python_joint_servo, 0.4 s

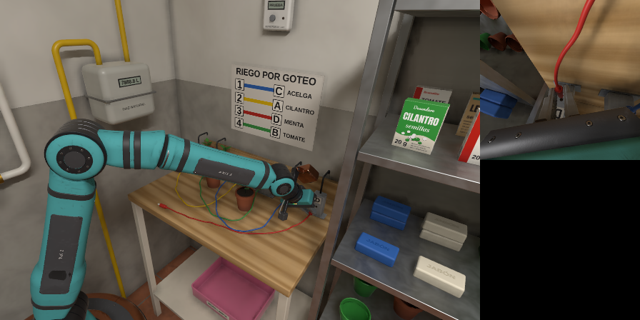R joints 33 14 99 10 26 -52, 789 -458 49, 60 -30 -74, -6 91 -42, 14. Camera 23 -747 654, 69 56 -46, 64 -77 2
arm.servo_j([0.579, 0.239, 1.725, 0.166, 0.449, -0.907])
arm.gripper.move(0.014)

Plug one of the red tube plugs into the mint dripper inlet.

arm.servo_j([0.579, 0.243, 1.717, 0.165, 0.452, -0.905])
arm.gripper.move(0.000)
